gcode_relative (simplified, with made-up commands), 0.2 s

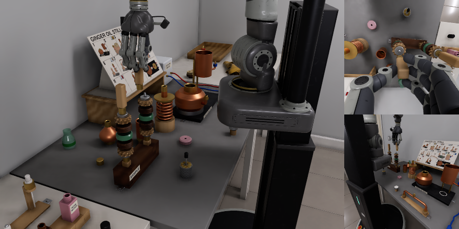R 439 51 1157, 2 9 -100, 22 97 9, 20, tips 0 -20 175, 30 12 176, 0 23 179, -30 12 176. Base. Camera 166 1052 1477, 14 -88 -44, -99 -16 0

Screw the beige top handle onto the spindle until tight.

G91 G1 X-11.3 Y1.1 Z-4.7 A0.8 B0.3 C0.0 S4.6
M100 (index) 0.0 1.1 0.0
M100 (ring) 0.0 1.2 0.6
